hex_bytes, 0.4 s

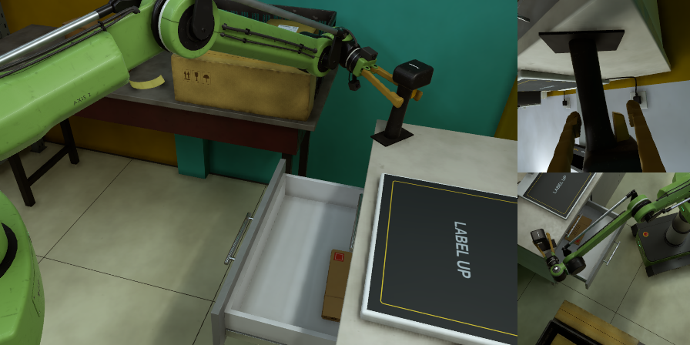R 379 537 1041, 62 23 -75, 75 12 65, 71. Camera 931, 1 60 80, 100 -2 0

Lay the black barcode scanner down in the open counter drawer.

8517F48057FE83E7ED424
